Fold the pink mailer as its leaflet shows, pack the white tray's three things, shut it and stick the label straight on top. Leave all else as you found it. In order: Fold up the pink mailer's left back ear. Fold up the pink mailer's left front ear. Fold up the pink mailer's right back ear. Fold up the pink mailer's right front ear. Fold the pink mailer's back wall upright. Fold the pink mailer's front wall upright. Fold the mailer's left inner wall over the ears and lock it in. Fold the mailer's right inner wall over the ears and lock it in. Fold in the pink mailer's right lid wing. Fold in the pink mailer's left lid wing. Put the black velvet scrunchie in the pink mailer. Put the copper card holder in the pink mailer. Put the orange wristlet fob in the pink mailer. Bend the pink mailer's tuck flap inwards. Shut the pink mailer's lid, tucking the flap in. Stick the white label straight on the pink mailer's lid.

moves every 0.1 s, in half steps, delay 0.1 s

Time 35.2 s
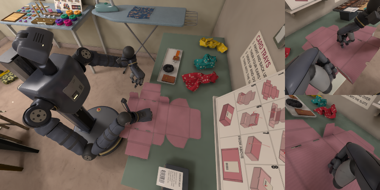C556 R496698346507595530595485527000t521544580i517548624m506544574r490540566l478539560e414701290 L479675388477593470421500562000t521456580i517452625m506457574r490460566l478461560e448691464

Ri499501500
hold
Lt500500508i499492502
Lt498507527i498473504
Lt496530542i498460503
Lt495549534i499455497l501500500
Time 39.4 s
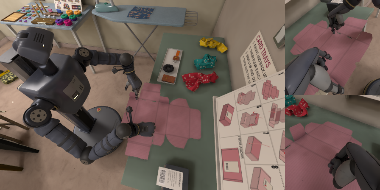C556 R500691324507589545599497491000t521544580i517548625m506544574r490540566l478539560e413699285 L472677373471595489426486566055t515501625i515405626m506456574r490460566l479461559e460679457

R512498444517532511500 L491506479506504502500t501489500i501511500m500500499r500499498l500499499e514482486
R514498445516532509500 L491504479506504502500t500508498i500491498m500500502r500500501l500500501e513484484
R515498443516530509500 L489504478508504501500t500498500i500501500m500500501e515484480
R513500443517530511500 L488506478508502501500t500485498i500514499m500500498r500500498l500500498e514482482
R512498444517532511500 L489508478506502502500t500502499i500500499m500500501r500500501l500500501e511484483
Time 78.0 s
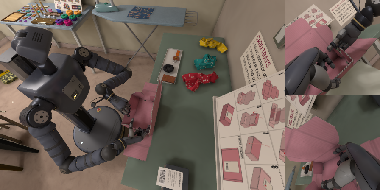C556 R488679323526503596590535474057t515499624i515599624m506543575r490541566l478539560e384709273 L467685339539588472427548549016t514478624i517439622m506456570r490460562l479461556e458692432

Ri483509493 L559480483485484522500t501510500m500500502r500500503
Ri483508494m500501499 L547488485488490514500t502501500i500495500m500500503r500500502l500500502
Ri483507494 L526496489t502495500
Ri483507494 L514502493497498501500t503493500
Ri483506494 L509502495t504491500
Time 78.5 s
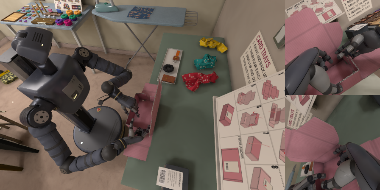C556 R488679323526503597590535475057t515499624i515598625m506544574r490541566l478539560e384709273 L477680337529589466416541535045t513497624i515418625m506456574r490460566l479461560e459692428

Ri483506495 Lt504489501
Ri483505495m501500501 Lt504488501
R504546500506498518500 L510504491t504487501
R503546499505498515500i484504495 L517504485t504488500
R503548499502500505500i484504495m500500501 L519502484t504489500
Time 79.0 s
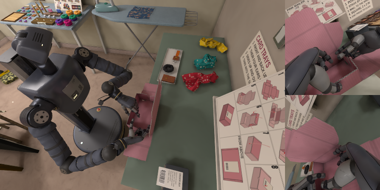C556 R488679322526504597590535475057t515499624i515597625m507544574r490541566l478539560e384709273 L477680337529589466415541534040t514492624i515418625m506456575r490460566l479461560e459692428

R503550499499500493500i484504495 Lt504490500
R503550499497500486500 Lt504491500
R504548500498500484500i484505495
R504546500497500481500m499500501
R504544500495500481500i486505495
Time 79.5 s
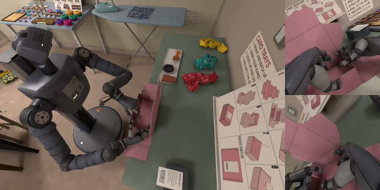C556 R488681323527504596595513473055t515499624i513595625m507544574r490541566l478539560e380712277 L479680335529589466415541534035t516487625i515418625m506456575r490460566l479461560e459691427

R503540497498500488500i488504496 L494502500500502500500
L474500506500504500500t502495499
Rt493500500i490502498 L481490525503506510500t501499499e505490515
Rt491501500i491502498 L509474542506504522500t498504500i500502500
Rt489501499i492501498m501500499 L530466558508504529500t497509500i500498500
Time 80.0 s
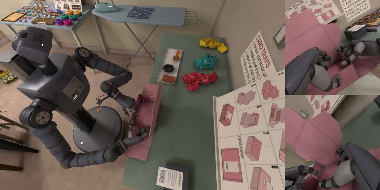C556 R488683323527504596596497473057t522499625i511598624m506544575r490541566l478539560e378715281 L475679338526590465415539537029t518481624i515418625m506456575r490460566l479461560e459691428

Rt491502500i498498500 L540470571507504531500t497504500i500501500
Rt493508501i502490502m500500498r500500499l501500499 L540480581503502525500t499507500i500495500
Rt494514501i503485502m500500497r500500497l501500497 L536494591497502518500t499501500i500501500
Rt493509500i501489501m500500497 L532504595494502515500t500507500i500494500
Rt492504500i498494500m500500497r500500497l500500497 L530506596495502513500t500501500i500501500
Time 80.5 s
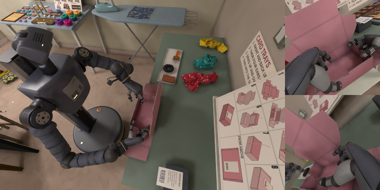C556 R488684322527504596596499473049t523504625i517591626m506544573r490541565l479540559e378715280 L482672359504594467410517540039t515490624i515416625m506456575r490460566l479461560e460687443

Rt491500500i497499500m500500497r500500497l500500498 L528506596495502513500t500507500i500493500
Rt491498500i497501500m500500497l500500498 L529506594493500512500t500502500i500499500
Rt491498500i497502500m500500497r499501498l500501498 L525508592494500510500t500507500i500492500
Rt491498500i497502500m500500499l500501500 L517512589492500510500t500502500i500498500
Rm500500501r500500501l500500501 L508518581488498508500t500507500i500493500
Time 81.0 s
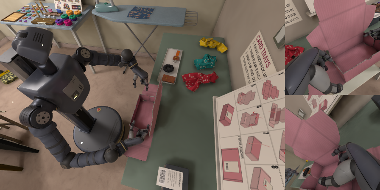C556 R488684322527504596596500473048t525504625i518590627m506544568r490541561l479540555e378715280 L489673385493592461409510540048t515496624i515411625m506456575r490460566l479461560e449688467

Rt490498499i496501499m500500502 L500524574486494507500t500503500i500498500
Rt491502500i497498500 L492528568486494507500t500507500i500493500
Rt491506500i497493500m500500499r500501499l500500499 L489530565485494505500t500502500i500497500
Rt491504500i497496500m500500497r500501498l500501498 L488530562485492505500t500506500i500494500
Rt491501500i497499499 L488530562484492507500t500503500i500498500
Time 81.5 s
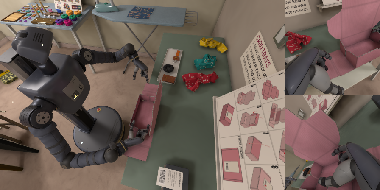C556 R488684322527504596596500473047t525505625i519590627m506544569r490541561l478540555e378715280 L487679405489585449407509535060t515504624i515402625m506456575r490460566l479461560e427693483

Rt490498500i496501499m500500499 L488532562484494507500t500505499i500495499
Rt490497500i496502500m500500501l501499501 L488532562485494505500t500503499
Ri496502500m500500502r500500501l501499502 L490524546488494504500
Rt490498500m500500503r500499502 L497512518
Ri496501499m500500503r500499503l500500502
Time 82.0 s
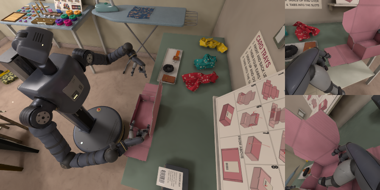C556 R488684322527504596596500473050t525503625i519591627m506544568r490542560l479540555e378715280 L483686421490576436404510527069t515510623i515396624m506456575r490460566l479461560e407701485

hold
hold
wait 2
Rm500500501 L505502498
Rt490499499l500499501
Rr500500501
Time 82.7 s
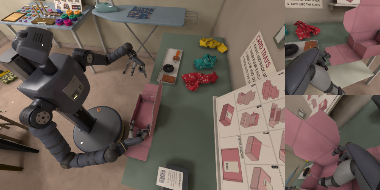C556 R488684322527504596596500473050t525502625i519591626m506544571r490541563l479540557e378715280 L483686422490576436404510527069t515510623i515396624m506456575r490460566l479461560e407701485

Rm500500501 L503502497
Rt490498500
Ri496502499
Li501500500m500500505r500500501
Lt500501500i503499500m499496522r499501515l501502506
Lt500502500i505498500m498474543r498488541l500498528
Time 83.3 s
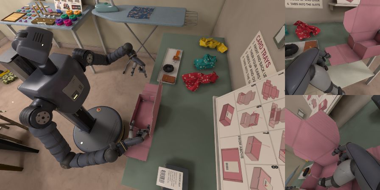C556 R488684322527504596596500473051t525502625i519591626m506543572r490540564l478539558e378715280 L483686421490576436404510527069t515510623i515396624m506457576r490460566l479461560e407701484

Li505498500m498449543r496453552l496473546
Lm499443525r498440537l493444538
Lm500467506r499448513l492439513
Lm500483500r501477500l497465496
Lm500494500r500489498l500486494
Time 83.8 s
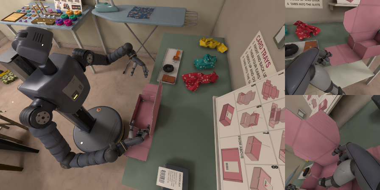C556 R488684322527504596596500473051t525502625i519591626m506543572r490540564l478539558e378715280 L483686421490576436404510527096t515512623i521394624m504400626r487404623l473411609e407701484

Rl501500501 Ll500494497
L502508501500500500500t500498501i500502501m500502500r500499500l499496498
R504524500 L497528507496496494500r500502500
R503526499m500500501r500500501 L494550510493492491500t500495501i500504501m500504500r500505500l500502501
R503528499 L494560508493492491500t500495501i500504501m500501500
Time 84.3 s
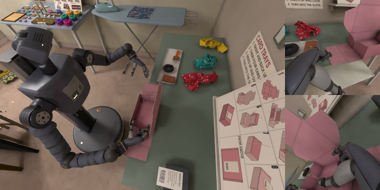C556 R488684323527504596596500473051t525501625i519591626m506543572r490541564l479539558e378715280 L483689422492575435404512526096t515511623i521396625m504396626r487395622l472397603e403703483

L499562502496494494500t500483503i500511502m500505500r500505500l500503502e447536461
L507562494498496495500t500497501i500502501m500500499r500503500l500502501
L512558487500500496500t500487502i500506501m500503500r500504500l500504502
L513540479499500497500t500503499i500500499m500504500r500503500
L511520472t500503498m500505500r500505500l500503501
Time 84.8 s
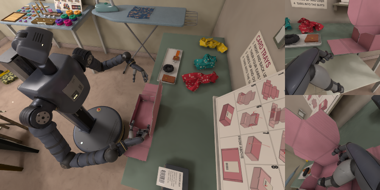C556 R488684323527504596596500473051t526501625i519592626m506543573r491541565l479539559e378715280 L482704422500573432404520521083t515499626i521403627m504399625r487402621l472403606e391712473

L510502465501500498500t500505498i500499499m500505500
L511490463502502496500t500500499i500502499m500505500r500505500l500503501
L515480474499506491500t500497500i500503500m500505500
R503528499501500503500 L519472484501510483500t500496500i500503500m500505500r500505500l499501500
L522464488502516479500t500496500i500504500m500505500
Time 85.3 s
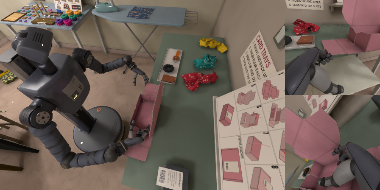C556 R488684323527504596596500473051t526502625i519592626m506543573r491541565l479539559e378715280 L485704415502572431406524523077t515500625i521408626m504408625r488408621l473411609e394714471

Ri496501500 L525460486503522477500t500496500m500505500r500505500l500501500
L524460484505528478500t500496500i501503500m501504500r500503500
L522458483506530481500t500496500i501503500m501505500r500504500l499500499
L521458480506530481500t500496500i500503500l499498499
Rt489500500i496497500m500500499r500500499l500500499 L520458478508530481500t500496500i500503500m500503500r500503500
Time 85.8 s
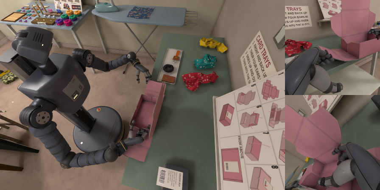C556 R488684323528504596596500472052t526502625i519594626m506543573r491541565l479539559e378715280 L490693412502574433420541543064t515494625i521414626m504415625r488415621l474417611e407710473

Rt489502500i496496500m500500498r499500498l500501498 L520458472508530481500t500496500i500503500l499497498
R503526499m500500497r499500497 L518460466508530481500t501489499i500505499m500503499r500502500l499499498
Rt489501500l500501498 L516462461508530481500t502475496i499513498m501507499r500502500
Rt489499500i496499500l500500499 L515464459508530480500t502474495i499514498m501508499l500500498
Rt489498500 L510468454511528479500t499507501i500496501m500497501
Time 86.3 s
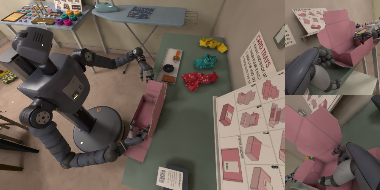C556 R488685322528504596596500472049t527504625i519592626m506544570r490541562l479540556e378715280 L494681404498579438444550566042t516479624i521423625m504422624r488418621l473417610e425703473

Rm500500501r500500501l500500501 L506474448511526479500i501489502
Rt488497500i495499500 L503478445511524479500i501486501m500492501
Rm500500502 L501482444514524477500i500491500m500498500
Rt489499500r500500501 L499488439517526481500
Rt489506500i496493500 L498498432519528484500m502497501
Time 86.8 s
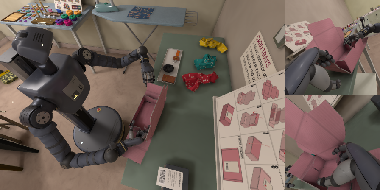C556 R488684322528504596596500472054t526500625i519595626m506544571r490541563l478540557e377715280 L496674392501585447473551582050t515486625i522419626m503422625r488419621l473417609e441697467

Rt489513500i497487500m500500498r500501498l501500499 L498506430521530487500m502495502
Rt490520500i498480500m500500497r500500497l501501498 L498514430523530490500t500499500i499499500r500501500l500501500
Rt488511500i499491500m500500497r500500497 L498520441527528492500i499502500m503495501
Rt488501500i499501500m500500497r500500497l500501498 L503522456530524491500t500498500i500503500m501500500r500503500l500503500
Rt488494500i499508500m500500497l500500498 L505524467529522492500i500504500m500502499r500502500
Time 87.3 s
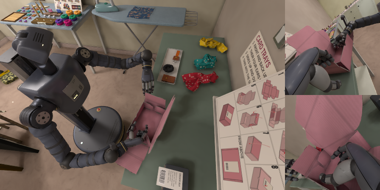C556 R488685322527505596596502473032t528514625i517577626m506544569r490541561l479541555e377714280 L495675377499594465502535594053t515486625i521416626m504419626r488419621l473418609e454689456

Rt488492500i499509500m500500497r500501498l500500498 L506524474526520494500i500504500
Rt488493500i499507500m500501499 L504514484517512496500t500498500i500500499m500501500
Rt488495500i499506499m500500501r500501501l501500501 Lt501493499i500502500m500502500
Rt488496500m500500503r500500502l501499502 Lt500500499i500502500m500499500
Rt488497500i499503500m500500503r500499503 Lt500502500
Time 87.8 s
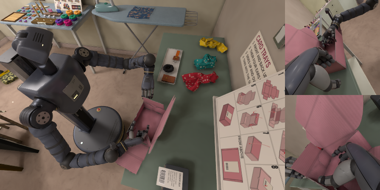C556 R488685322527505596596502473046t527505625i516588626m506544566r490542559l478541553e378714280 L496679372500598483516517597046t515482624i521420625m504423625r488421621l473420609e461683449

Rt488497500i499503500m500500503r500499503l500499502
Rm500500503l500499502 L506498496503500499500
Rr500500502 L514484493510502497500
Rm500500502l500500502 L519472491517504496500m499498500
Rt488500500i499499500 L521468487521506496500
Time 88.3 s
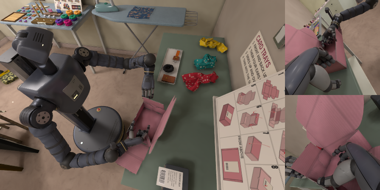C556 R488685322527505596596502473051t527502625i516592626m506544571r490541563l478539557e378714280 L497678372501599485517514598047t515484624i521422625m504422625r488421621l473420609e462681448

Rt488501500l501500500 L521466487521506496500
Rm500500499r500500499 L521466487521506496500e527440470
Rt488500500 L522468488521506496500e526430478
Rt488499500i499501500l500500499 L522472483524506495500e523426475
L522476479524506495500m501500500e518428471
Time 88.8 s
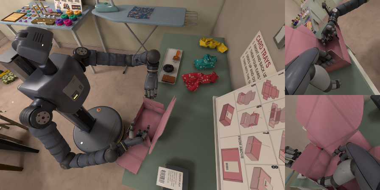C556 R488685322527505596596502473050t527503625i517591626m506544571r490541563l479539557e378714280 L502668370505600505523494597048t515484624i521422625m503421625r488421621l473420609e470665439

Rt488498500r500500501 L518480473522506494500e514434467
Rt488500500i499499500l500500501 L512488470519504495500e509444467
Rt489505500i499494500m500500499r500500499l500500499 L504496474510504497500
Rt489509500i499491500m500500497r500500497l501501498 L496502477m500500501
Rt489506500i499494500 L494506478
